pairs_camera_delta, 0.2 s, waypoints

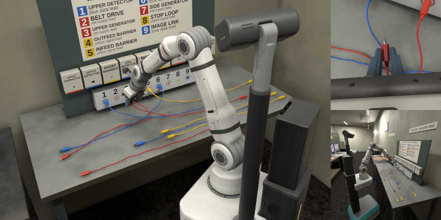R -173 -36 1609, -35 58 74, 62 -46 64, 13. Base. Camera 936, -6 -84 -54

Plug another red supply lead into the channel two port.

position x=-20 y=-4 z=+17 rotation rx=+0.4 ry=+8.3 rz=+5.7 grip=-13 | base forward=+0 left=+0 turn_left=+0.0
